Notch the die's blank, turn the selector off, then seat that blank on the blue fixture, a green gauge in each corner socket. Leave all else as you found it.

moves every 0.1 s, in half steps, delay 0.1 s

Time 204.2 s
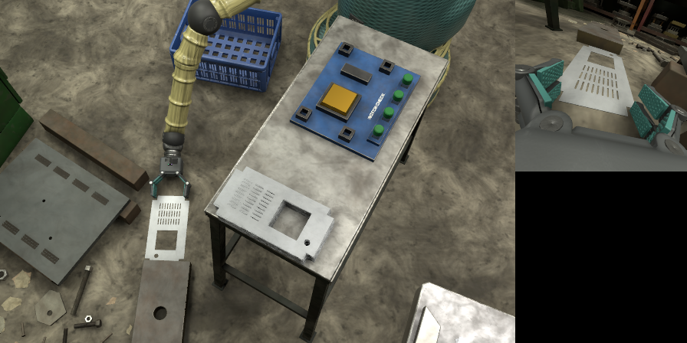C564 R406927437496522403400500504109e447815550

hold
hold
hold
hold
hold
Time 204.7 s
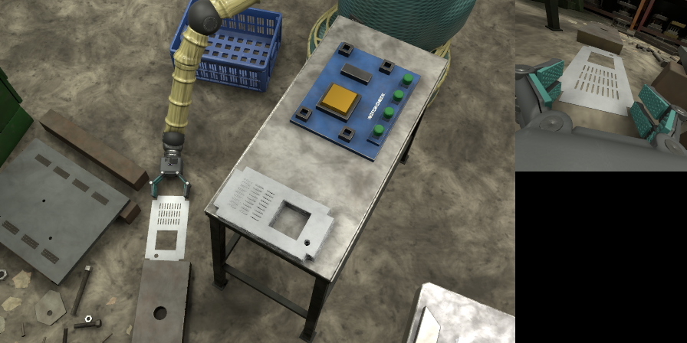C564 R406926437496522403400500504109e447815550

hold
hold
hold
hold
hold
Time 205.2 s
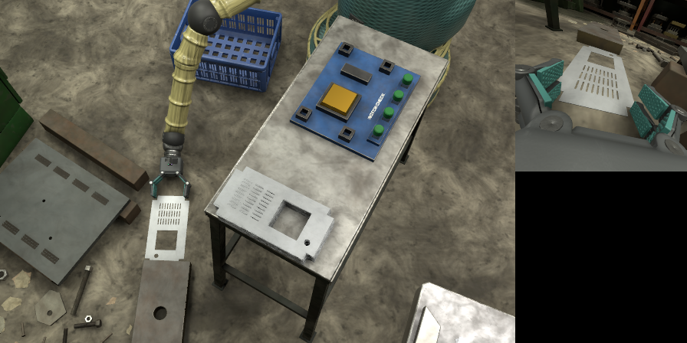C564 R406926437496522403400500504109e447815550

R500504500500500500500
R501504498504500501500
hold
hold
R500500500500500500500
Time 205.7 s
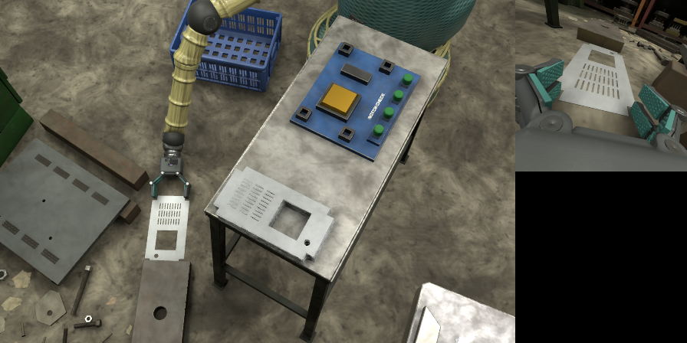C564 R406927437496524403400500504109e447814549

hold
hold
hold
hold
hold
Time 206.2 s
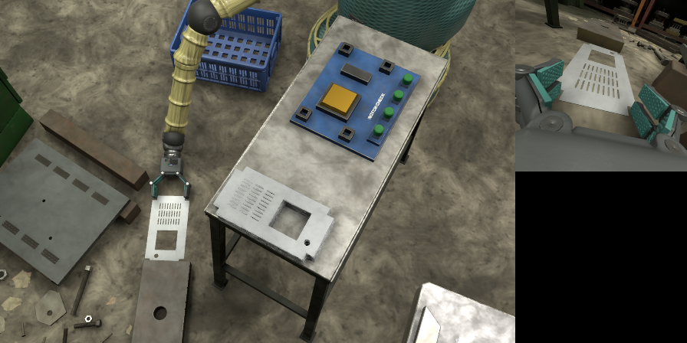C564 R406927437496524403400500504109e447814549

hold
hold
hold
hold
hold
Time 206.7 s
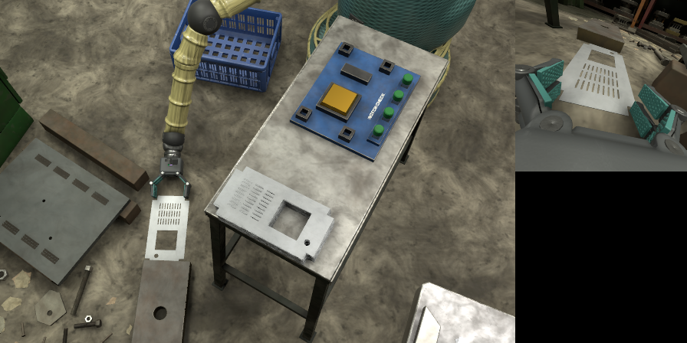C564 R406927437496524403400500504109e447814549

hold
hold
hold
hold
hold
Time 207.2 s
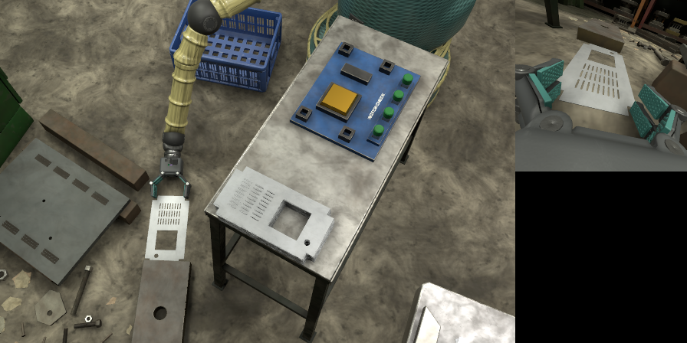C564 R406927437496524403400500504109e447814549

hold
hold
hold
hold
hold
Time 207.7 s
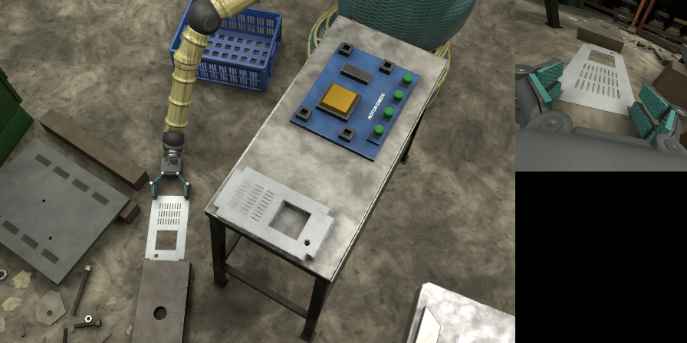C564 R406927437496524403400500504109e447814549

hold
hold
hold
hold
hold
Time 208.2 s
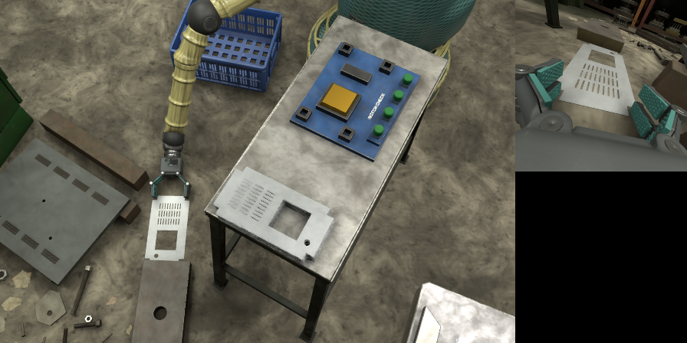C564 R406927437496524403400500504109e447814549

hold
R500500500500500500491
hold
hold
hold
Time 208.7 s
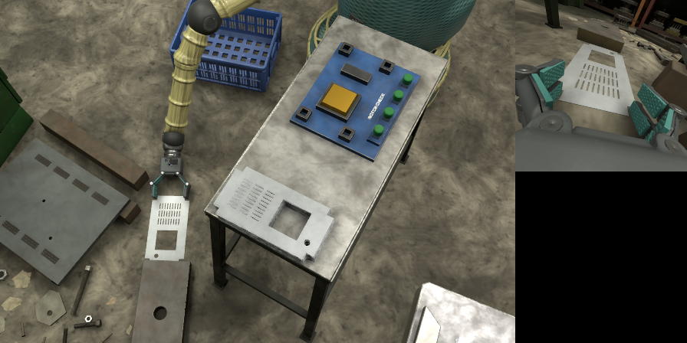C564 R406927437496524403400500504104e447814550

hold
hold
hold
hold
R500500500
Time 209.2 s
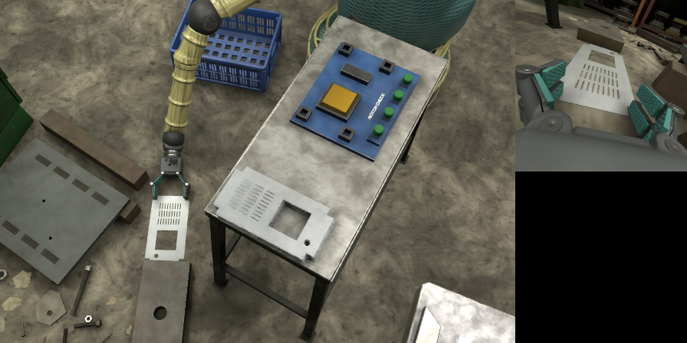C564 R406927437496524403400500504104e447814550

R500498500
hold
R500496500
R500496500
R500496497
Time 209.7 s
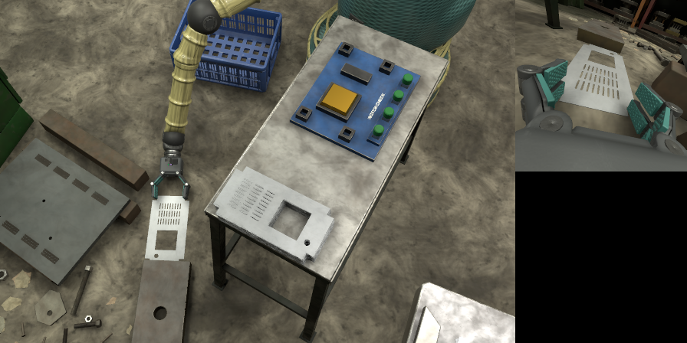C564 R406926437496525403400500504100e446813550

R498494499
hold
hold
hold
hold
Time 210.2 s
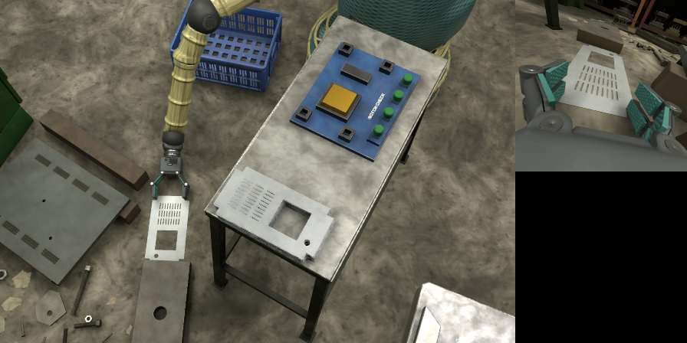C564 R406926437496524403400500504100e446812550

hold
hold
hold
hold
R501500498503500500506
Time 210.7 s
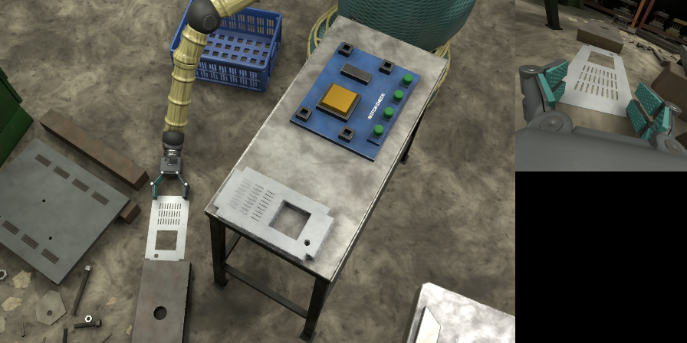C564 R406926437496524403400500504100e446812550

R501500496
R501504496
R501510498
R501510498
R500506494
